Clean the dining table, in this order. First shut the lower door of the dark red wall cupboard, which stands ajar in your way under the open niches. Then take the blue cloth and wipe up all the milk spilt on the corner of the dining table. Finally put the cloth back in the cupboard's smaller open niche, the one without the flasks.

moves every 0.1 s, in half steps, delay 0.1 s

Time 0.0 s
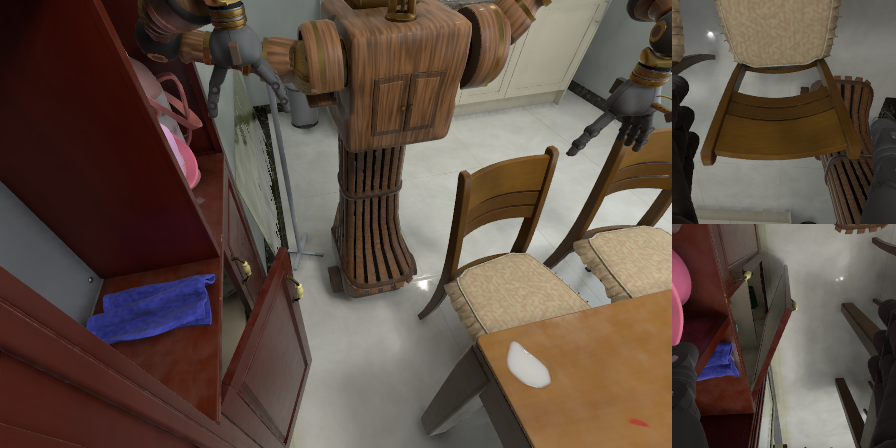C547 R450580411500600500598500521126t500425645i523574647m500574647r477574647e393563460 L648611412500600500402500478126t500576645i523426647m500426647r477426647e652515489

hold
E490498
E466493
E434486
E403479
E382474
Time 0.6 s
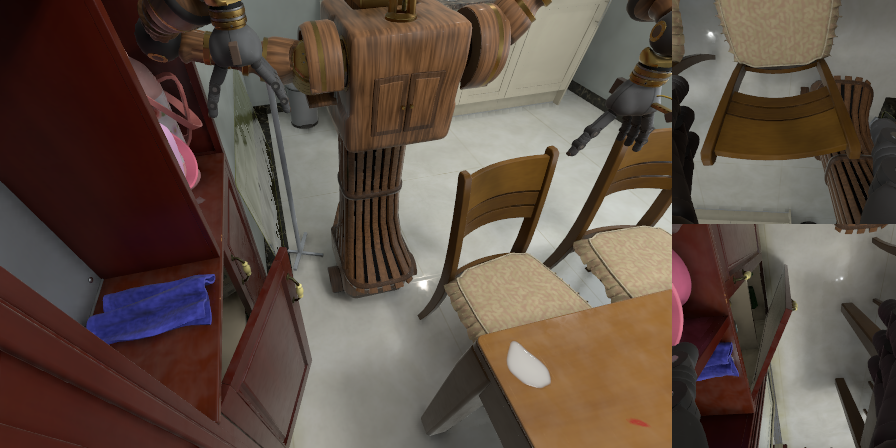C547 R450580411500600500598500521126t500425645i523574647m500574647r477574647e393563460 L648611412500600500402500478126t500576645i523426647m500426647r477426647e652515489

E376473
E387476
E413481
E448489
hold
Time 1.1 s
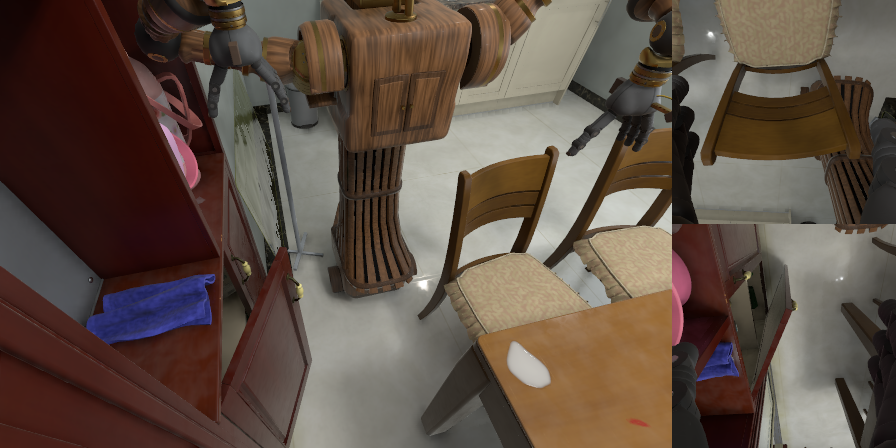C547 R450580412500600500598500521126t500425645i523574647m500574647r477574647e393563460 L648611412500600500402500478126t500576645i523426647m500426647r477426647e652515489

hold
hold
hold
hold
hold
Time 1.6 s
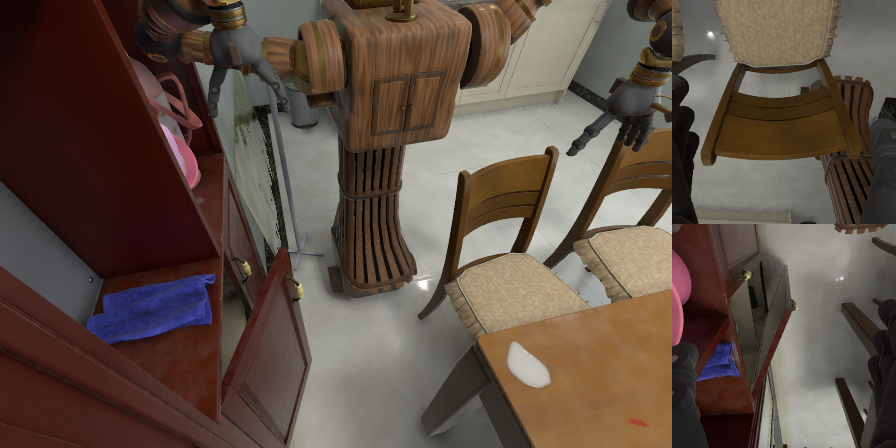C547 R450580411500600500598500521126t500425645i523574647m500574647r477574647e393563460 L648611412500600500402500478126t500576645i523426647m500426647r477426647e652515489

E500497
E500479
E500453
E500432
E500429
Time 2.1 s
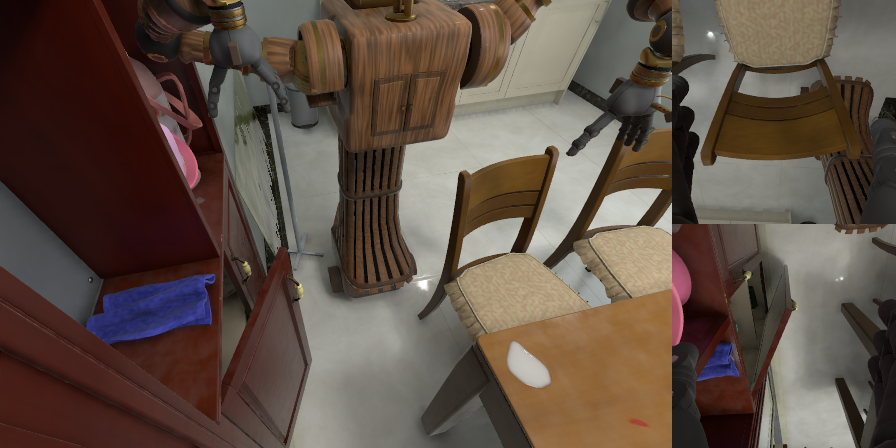C547 R450580411500600500598500521126t500425645i523574647m500574647r477574647e393563460 L647611412500600500402500478126t500576645i523426647m500426647r477426647e652515489

E500448
hold
hold
hold
hold
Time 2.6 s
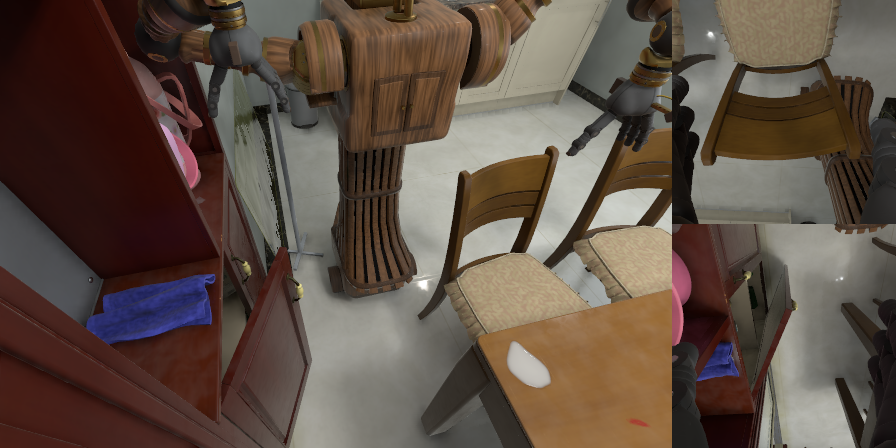C547 R450580411500600500598500521126t500425645i523574647m500574647r477574647e393563460 L648611412500600500402500478126t500576645i523426647m500426647r477426647e652515489

hold
hold
L501500503
L499498506
R503500504499500497500 L498498504
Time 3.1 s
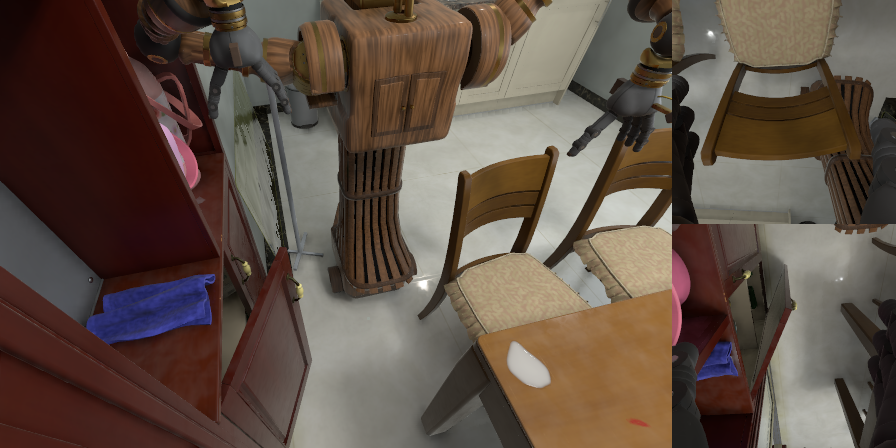C547 R451580411500600500598500521126t500425645i523574647m500574647r477574647e393563460 L648611412500600500402500478126t500576645i523426647m500426647r477426647e652516490

R509506496500500496500
R514512487501500494500 L499500493
R520514483502500492500 L498500495
R528516485501500489500
R530518484500500487500
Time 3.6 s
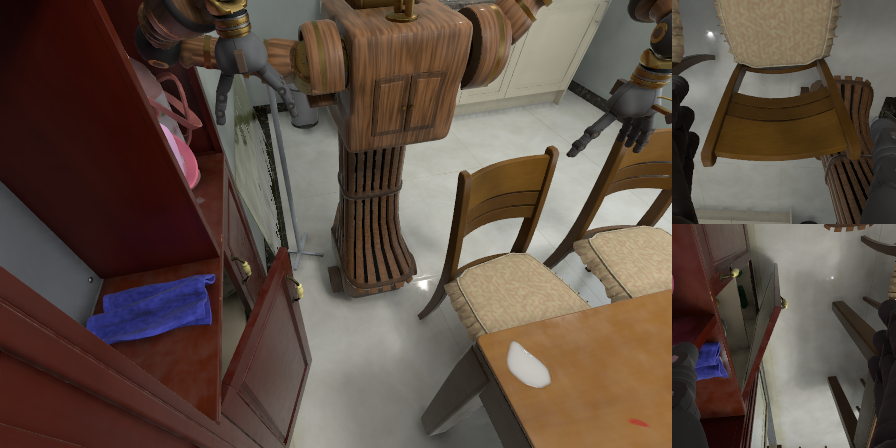C547 R455583409505600501598495521126t500425645i523574647m500574647r477574647e393565458 L647611411500600500402500479126t500576645i523426647m500426647r477426647e651515489

R539520480499498484500
R548524472500500482500
R550528472501502480500
R552530472502502479500
R554530473500502478500
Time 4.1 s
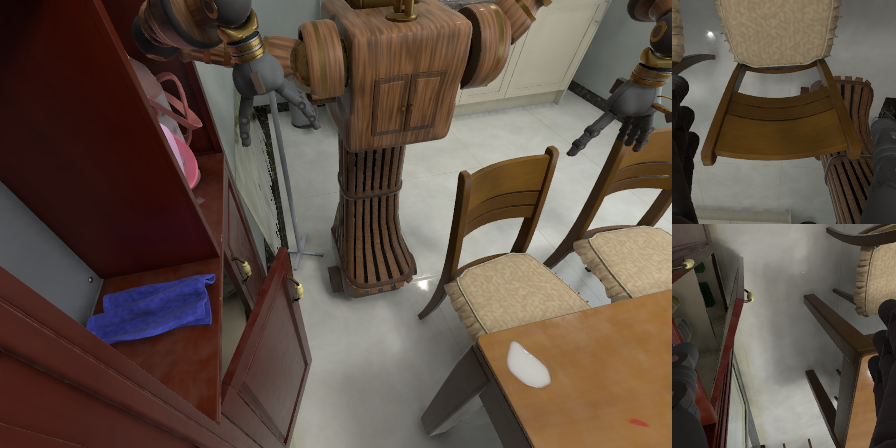C547 R467590403522598502596479520126t500425645i523574647m500574647r477574647e394561457 L648611412500600500402500478126t500576645i523426647m500426647r477426647e652515489

R556530474501504476500
R559532472502506474500
R561534468503508472500
R562534471501510471500 L500500500
R561534473501512471500
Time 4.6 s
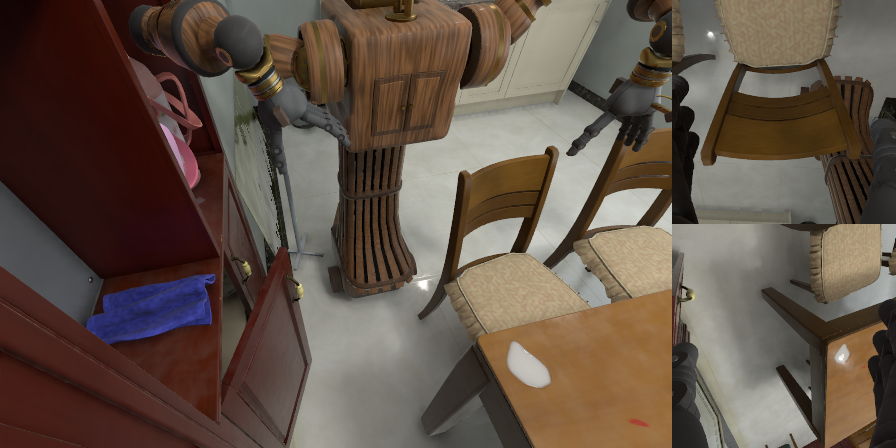C547 R483599395544590502589456515126t500425645i523574647m500574647r477574647e396557453 L648611412500600500402500478126t500576645i523426647m500426647r477426647e651515489

R557536471501512471500
R557536468501514471500
R554534469503518472500
R549534469503520472500
R546534467503520472500
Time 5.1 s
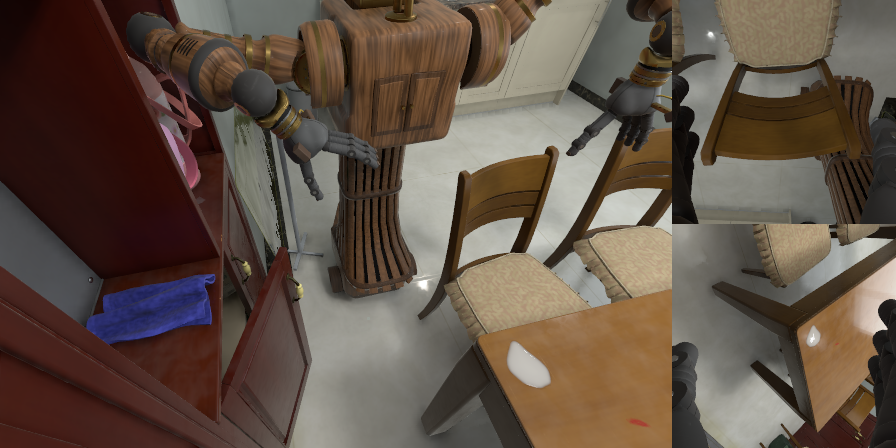C547 R499609386566575496575434502126t500425645i523574647m500574647r477574647e397559446 L648611412500600500402500478126t500576645i523426647m500426647r477426647e652515489

R539536468502522474500
R534536468501524476500
R529536470503524477500
R519536471501526480500
R514536473500526482500
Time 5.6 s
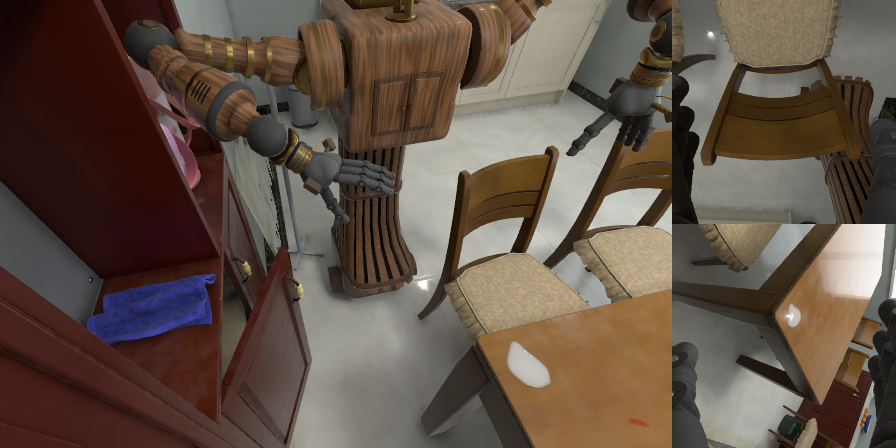C547 R509619377579558482556419485126t500425645i523574647m500574647r477574647e398560439 L648611412500600500402500478126t500576645i523426647m500426647r477426647e652515489

R508536475502526483500
R503536477503526486500
R502536479502526487500
R499536479501524489500 L503500499
R494534481502524492500
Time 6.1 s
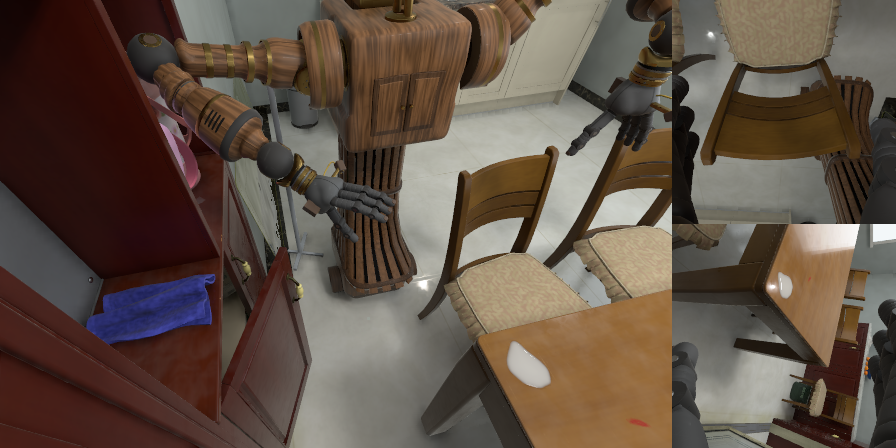C547 R510630369580546461537412471126t500425645i523574647m500574647r477574647e399565434 L648611412500600500402500478126t500576645i523426647m500426647r477426647e652516489

R490532484502522492500
R488532487501520494500 L499498502
R486528493500520496500
R485522495499518497500
R486520493501516498500 L499500497
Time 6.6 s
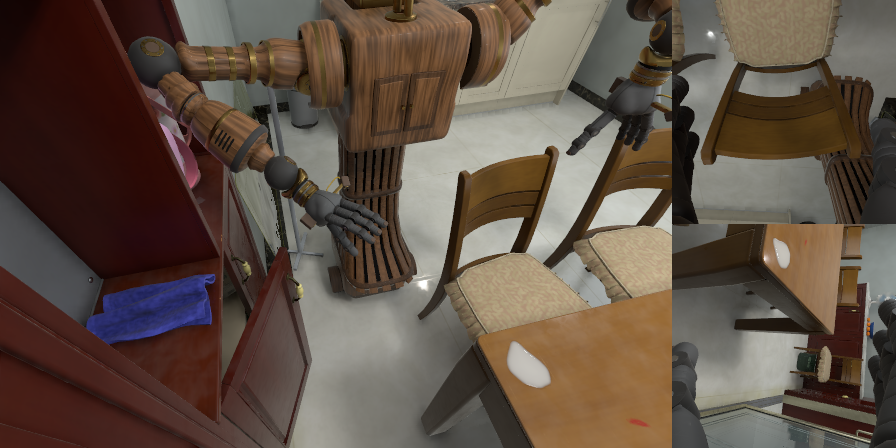C547 R507638366574542448526410465126t500425645i523574647m500574647r477574647e401566430 L648611413500600500402500478126t500576645i523426647m500426647r477426647e652516490

R488520494501512498500
R488516496501510498500
R492510498500508500500
R496506500500506500500 L499498502
L501500503
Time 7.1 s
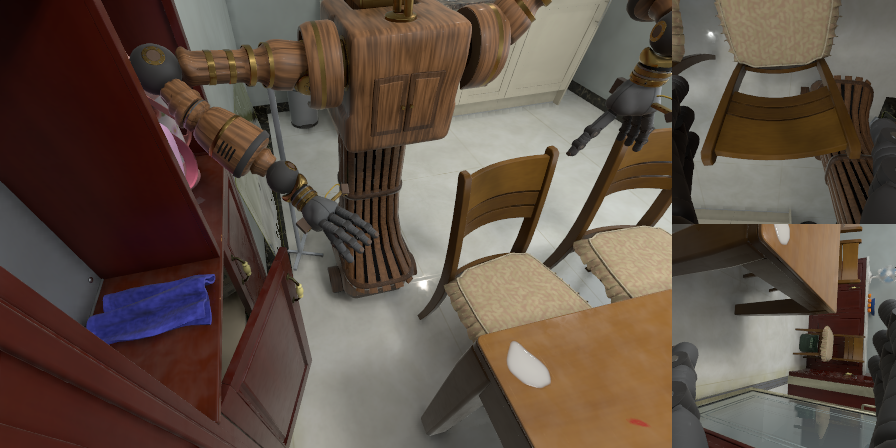C547 R504642364569541441521410462126t500425645i523574647m500574647r477574647e400568429 L647611412500600500402500478126t500576645i523426647m500426647r477426647e651515489

R500500500
L500500500
hold
hold
R500498500 L500498500
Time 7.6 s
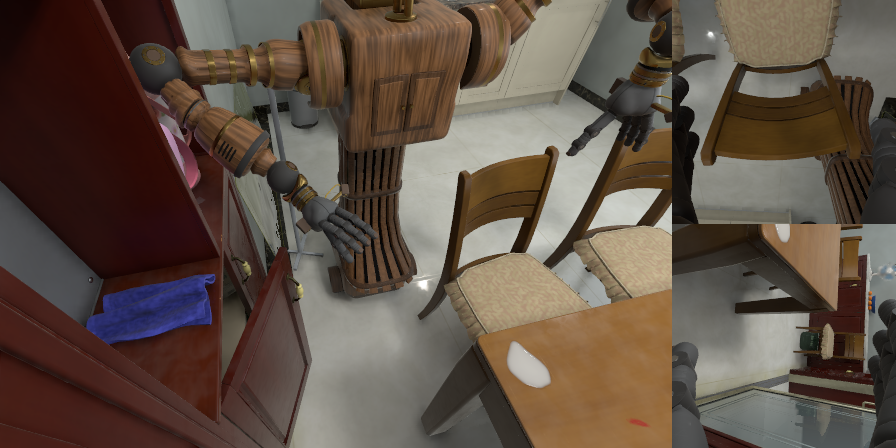C547 R504642364569541440521410462126t500425645i523574647m500574647r477574647e401568429 L647611412500600500402500478126t500576645i523426647m500426647r477426647e652515489

R500492500e500492500 L500490500e500490500
R500478500e500478500 L500476500e500478500
R499464502e497470505 L499464502e500466500
R499454502e491476513 L499454502e499458502
R499448502e483488525 L499448502e496456503
